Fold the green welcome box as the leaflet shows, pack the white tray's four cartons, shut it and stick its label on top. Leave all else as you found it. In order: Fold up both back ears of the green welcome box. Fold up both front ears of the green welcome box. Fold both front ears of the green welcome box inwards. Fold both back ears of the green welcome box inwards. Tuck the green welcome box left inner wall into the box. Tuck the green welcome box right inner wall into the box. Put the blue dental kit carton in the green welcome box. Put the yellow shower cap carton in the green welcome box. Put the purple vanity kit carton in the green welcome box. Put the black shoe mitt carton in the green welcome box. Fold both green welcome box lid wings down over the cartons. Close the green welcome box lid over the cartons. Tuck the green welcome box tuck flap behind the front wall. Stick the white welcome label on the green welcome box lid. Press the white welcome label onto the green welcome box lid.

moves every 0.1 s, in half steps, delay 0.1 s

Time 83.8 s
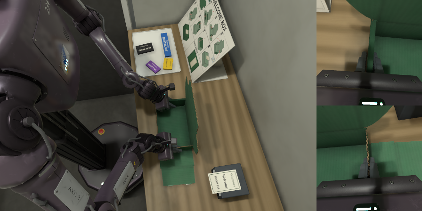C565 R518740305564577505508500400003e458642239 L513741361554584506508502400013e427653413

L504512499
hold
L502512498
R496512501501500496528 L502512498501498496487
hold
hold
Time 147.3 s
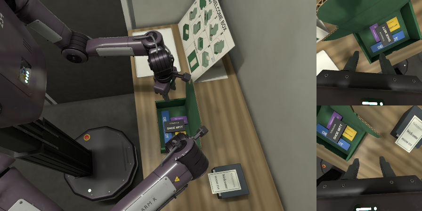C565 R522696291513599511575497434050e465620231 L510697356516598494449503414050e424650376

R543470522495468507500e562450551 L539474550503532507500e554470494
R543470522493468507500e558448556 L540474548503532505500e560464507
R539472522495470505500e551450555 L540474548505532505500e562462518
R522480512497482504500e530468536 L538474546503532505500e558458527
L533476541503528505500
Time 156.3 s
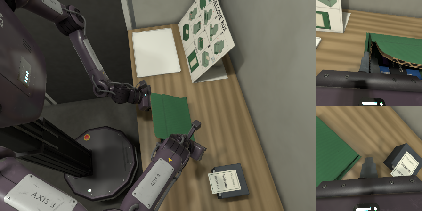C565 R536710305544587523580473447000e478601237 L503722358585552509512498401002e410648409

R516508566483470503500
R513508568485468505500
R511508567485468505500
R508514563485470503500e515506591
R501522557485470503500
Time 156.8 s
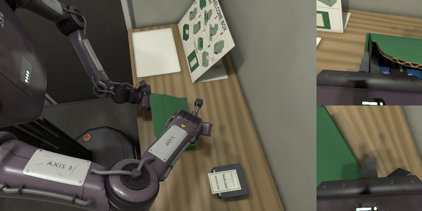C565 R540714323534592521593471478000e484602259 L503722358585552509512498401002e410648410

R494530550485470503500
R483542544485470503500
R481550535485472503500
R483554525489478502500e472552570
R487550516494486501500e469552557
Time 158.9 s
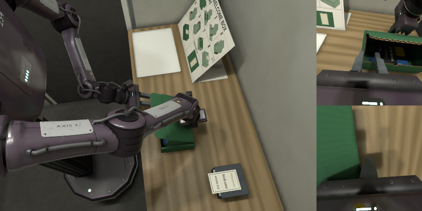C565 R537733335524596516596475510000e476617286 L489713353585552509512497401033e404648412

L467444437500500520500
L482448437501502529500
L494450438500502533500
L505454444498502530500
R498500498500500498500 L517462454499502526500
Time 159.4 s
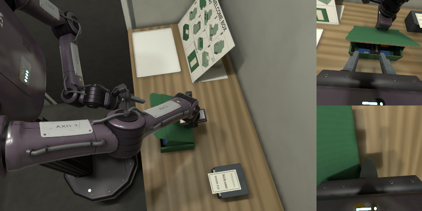C565 R537733335524596516596475510000e476617286 L481697336571570507511499401050e409652401

L520474471501500518500e541498469
L511486488500500508500
L500494498500500502500
hold
hold
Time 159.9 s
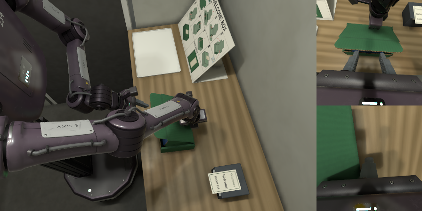C565 R537733335524596516596475510000e476617286 L485693331563578507510500400050e415651396

hold
hold
R497500495 L496498497
R497502495
hold
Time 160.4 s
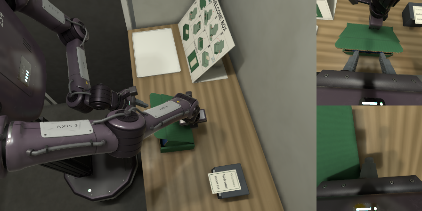C565 R537733335524596516596475510000e476617286 L484693330563578506510500400050e415651396

R496500497
R496500497
hold
L500500498
R494500497500502500500 L510504502
R491502496500502502500 L518506503
L516508503498502502500
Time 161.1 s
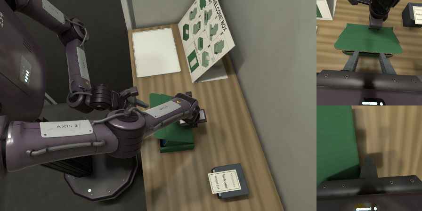C565 R536733334523596515596475510000e476617286 L486693330563578506510500400050e414652396

R494500499 L510510500
L504514501500500500500
L502516498
L502520498
L502526500
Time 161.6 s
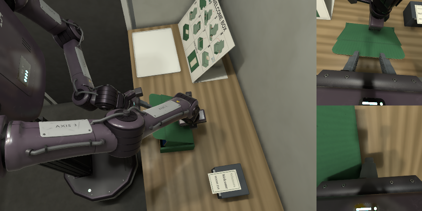C565 R536733334523596515597476509000e476618287 L488697331562578506509500400050e408653396

L502534502500500498500
L502540502
L502546502
L506548503
L507548503
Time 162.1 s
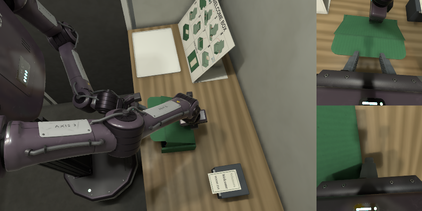C565 R537733334524596515596475509000e476618287 L486705330562579505509500400050e403655395

L509540504
L518516503
L526492505
L529492506
L528504503
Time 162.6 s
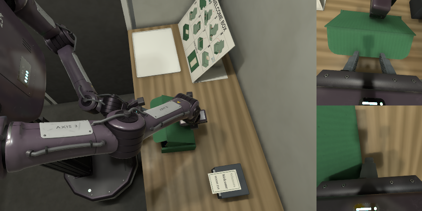C565 R537733334523596515596475509000e476617286 L489712331562578505509500400050e401655393

R490504500501500496500 L526510503
R492502500502500490500 L522514502
R494502501503498486500 L520516504
R494502501503498484500 L514518503
R494502501503500484500 L510514502
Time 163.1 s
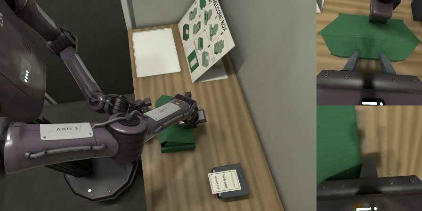C565 R537732334528595516595470509000e477616283 L494716331562578506509500400050e402656390

R492502500503500486500 L506512501
R494500501503500484500e499512475 L500514500e506500499
R494500501502500478500 L496516501
R496498499503500476500 L494514501
R494498501502500478500 L494512499
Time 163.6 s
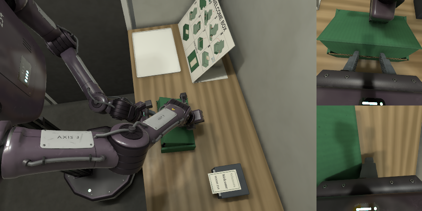C565 R538731334544588517588454508000e479617275 L494721331562578506509500400050e402656390

R494502499501500486500
L498502502
R494504499501500496500
hold
L500498500
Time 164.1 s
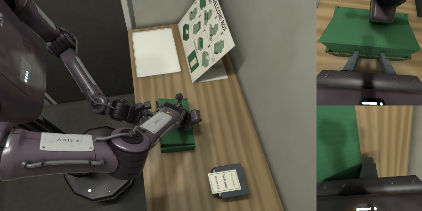C565 R538731334551584517585447508000e478617274 L494723331562578506509500400050e402656389

L498494500
L488478498499500504500
L479460494500500510500
L487446495500500512500
R494500499 L504444499500500512500
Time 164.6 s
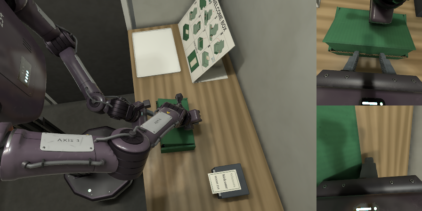C565 R538731334551584517585447509000e478617274 L491717331559581505509500400050e402656391

R499480496 L528460503499500514500
R509454485503500496530 L546484503497500514500
R514440458504498489500 L540518504498500510500
R509440431506494481500e510462404 L522544500
R502446415508494477500e495474387 L508554500
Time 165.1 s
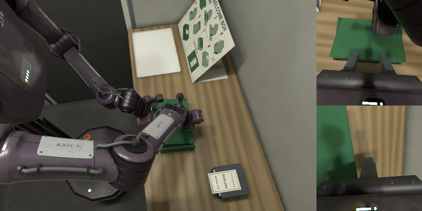C565 R540721328555581520582443509005e482609260 L500713332549587504509500400050e405656384

R501452409509494475526e478490384 L498554498
R498470406507492475500e462508391 L496546501
R496488404507492475500e453518405 L498532502
R494502403507494475500e450526423 L500518502
R490510402507494477500e451528440 L500502502
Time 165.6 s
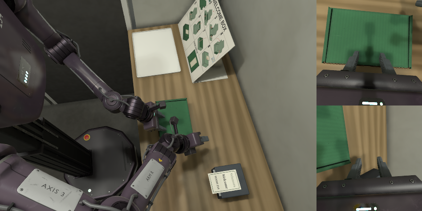C565 R540713305568568528568427509038e474609236 L501724331550587504509500400050e404656381

R488514404507492477500e449532449 L499474504
R488514402507492475500 L500448510
R486514404507494477500 L503438535
R488514406507494477500e458538484 L511440561
R495518411507494475500 L513454572
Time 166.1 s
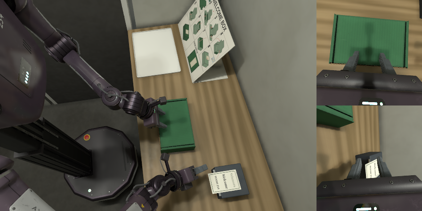C565 R537717276580548537549413508038e459618222 L502714336550587504509500400050e402656387

R503520421507494475500 L510466563
R521518463506494481500 L505482538
R532518502503496486500 L502494513
R524510513502498492500
hold
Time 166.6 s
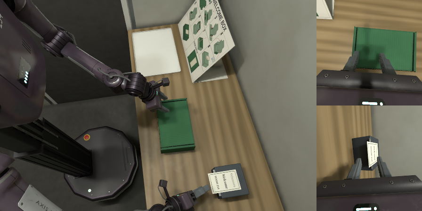C565 R541723265584532543532406505038e454632232 L504709347550587504509500400050e400656390

R498496500500502498500
hold
hold
hold
hold
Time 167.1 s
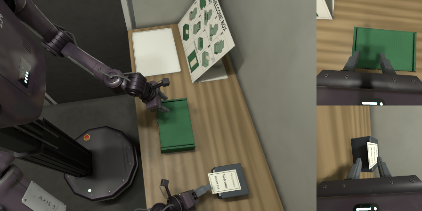C565 R542723264585531543532405505038e454633232 L504708347550587504509500400050e400656390

R499496504
R501496506 L499500504
R499496504
R497496504
hold
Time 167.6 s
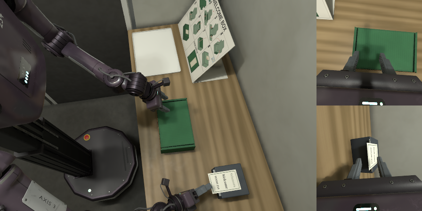C565 R542723265585531543532405505038e454633232 L504709347550587504509500400050e400656390

hold
R513496509
R528496516502500502500
R530498516
R522498514
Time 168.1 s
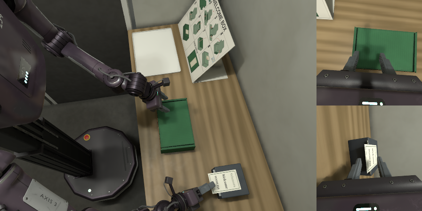C565 R547723267585531543533406504038e455634235 L504709347550587504509500400050e400656390

R511498508
hold
R496496501
R496496501500502500462
hold
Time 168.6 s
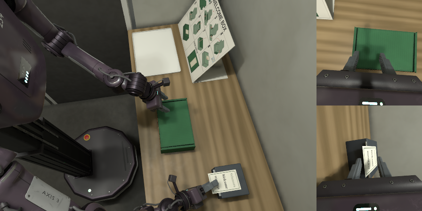C565 R548723268585531543533406504038e456634236 L504709347550587504509500400050e400656390

hold
hold
hold
hold
hold
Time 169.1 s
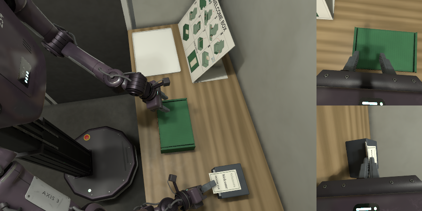C565 R549723268585531542533406504000e456634236 L504709347550587504509500400050e400656390

hold
hold
hold
hold
R496482501 L506498501503514505460
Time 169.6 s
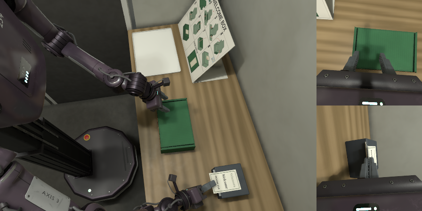C565 R549723268585531542533406504000e456634236 L504709347550587504509500400050e400656390

R492462500 L514500501504526509460
R487442502498498500500 L516500499504530511460
R482430509e515434446 L515500499504530511500
R465446536500500498500e510454467 L516498501504530511465
R446470567 L516500501504532511500
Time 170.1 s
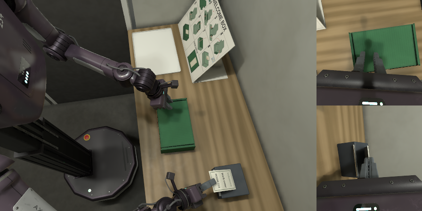C565 R544709271585531542532405504000e459620223 L509709346541591496482504402010e403656384

R439490584501500496500 L516500501502532511500
R441496586 L516500501504530511500
R439502586501502496500 L516500499504530511500
R439500584501502496500e503532535 L516500499504530511500
R437502586501502496500e505532540 L516500499504530511500
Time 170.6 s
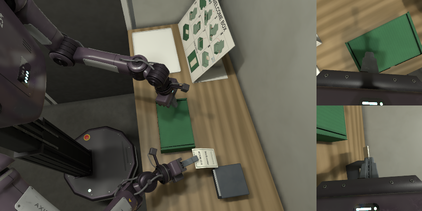C565 R530709292586529541530405504000e458624226 L514710346530595490456504410000e409655378

R439500584e498536540 L516498499504530511500
R437502584501500496500e493540546 L516498499504530511500
R439500584e492542551 L516498501504530511500
R440502580501502496500e488542553 L514500501504532511500
R445502573 L515500499504530511500
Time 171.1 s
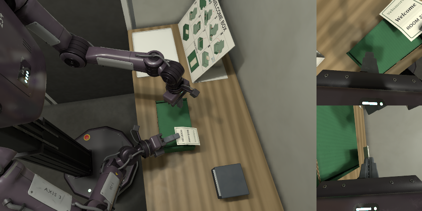C565 R512709317588526540527404503000e457636240 L519710345515598487429501429000e424650373

R456500561 L508498502503516507500
R467498545500500498500e477528524
R481498523e480518510
L496498499
R498498502
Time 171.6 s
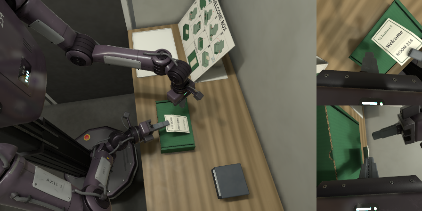C565 R505710326588525540526403503000e452642246 L521710346511599487424500435000e428648372

hold
hold
hold
hold
R496500499 L496496501
hold
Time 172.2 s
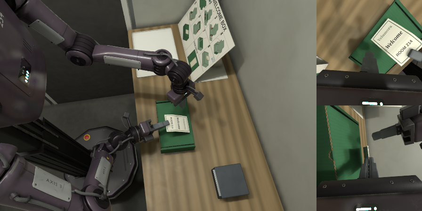C565 R505710326588525540526403503000e452642246 L521710345511599487424500435000e428648373

hold
hold
R495514503 L501508476
R491532504500502500500 L504516450e527484497
R487538502 L505526432500502498500e540476495
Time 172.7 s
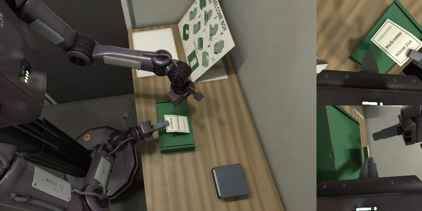C565 R505711326588525540526403503000e451642247 L521711343511599487424499435000e429647372

R487536502 L505536430e547468491
R489532502 L503544452e543468490
R491526504498502500500 L500548480e532474492
R493514503 L496540497e522480494
R495504503500500500500 L498528502e519482496
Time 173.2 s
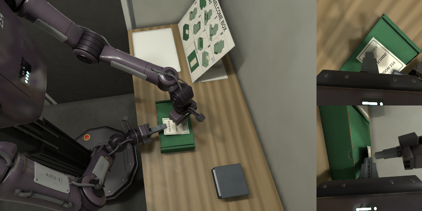C565 R503721327589525539526403502000e446647253 L522722329511599487424500435000e438640370

R498498502 L498514502e515488499
Le508494500
hold
hold
R498496502
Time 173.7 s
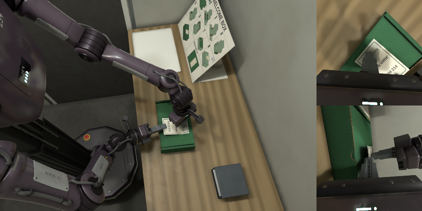C565 R502721327589525539526403502000e446648253 L523725329511598487424500435000e440639370

R498492502500500500513
hold
hold
hold
hold
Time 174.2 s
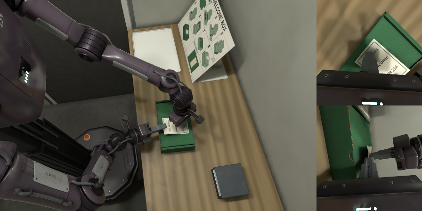C565 R503721327589525539526403502004e446647253 L523725329511599487424500435000e441639370

hold
R492498498
R473492491
R456486477
R459478449e476492442
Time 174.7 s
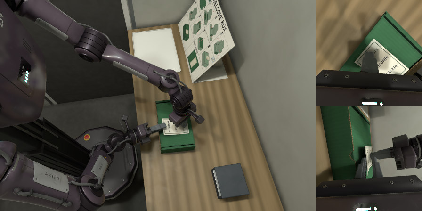C565 R500720326589525539526403502013e446647252 L523725329511599487424500435000e441639370

R471472427e463486417 L494502501500500500536
R485468411e465474408 L488488500
R493468411e472466413 L480474498
R495470420e478464426 L469472500
R495474430 L457482500
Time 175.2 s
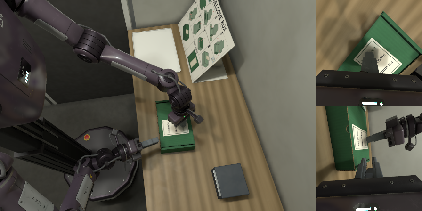C565 R493712304589525539526404502013e437640227 L520722328511599487424500435000e435643372

R494480446 L451490499
R495486462 L454496497
R498492481 L464512499
R499496494 L474524499
L484528499
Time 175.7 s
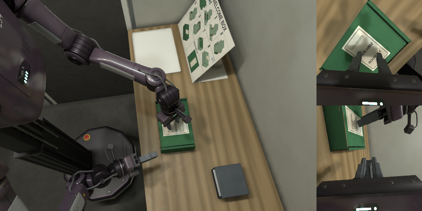C565 R493708293589525539526403502013e436635220 L510721328511598487424500435036e427648374

L491524502
L495512503
hold
hold
hold
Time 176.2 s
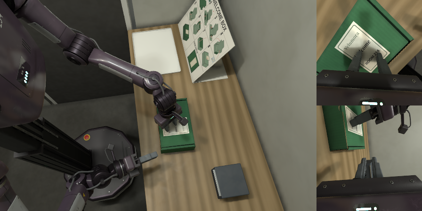C565 R493708293589525539526403502013e436635220 L508726328512598487424501435036e426649375

R500500502500500500540 L496482501
R500500502500500500540 L497458506498500502540
R498498502500500500540 L502440523498500500540
R496496501500500500540 L501440545500500500540
R496498501498500498540 L505454568500500500540
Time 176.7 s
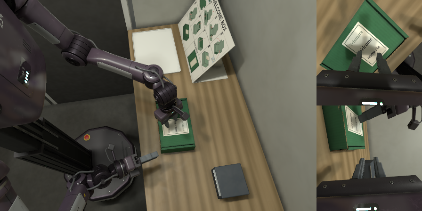C565 R493708293589525539526403502036e436635220 L509715332512598487424500435036e423651375

R498498502498500498540 L508468583500500500540
R500498502500500500530 L511474590500500500534
L512474588
R498500502 L510474585
L508476583
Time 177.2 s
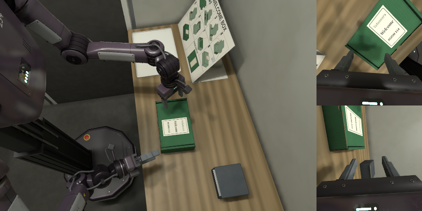C565 R493708293589525539526403502076e436635220 L512707356512598486424500435080e422651377

L508478575
L506480562
L501488535
L500496512
hold
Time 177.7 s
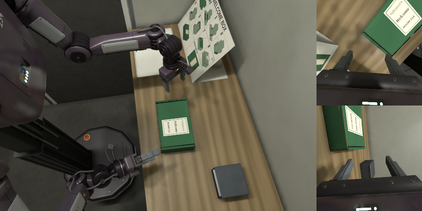C565 R493708293589525539526403502080e436635221 L514704368512598486424500435080e424650378

hold
hold
hold
hold
hold
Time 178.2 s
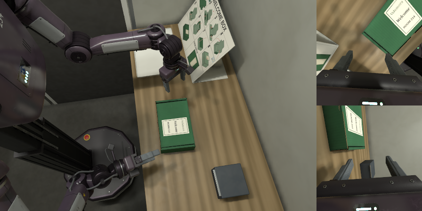C565 R493708293589525539526403502080e436635221 L514704368512598486424500435080e424650378

hold
hold
hold
hold
hold
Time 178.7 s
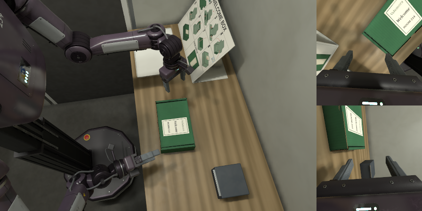C565 R493708293589525539526403502080e436635221 L514704368512598486424500435080e424650378

done
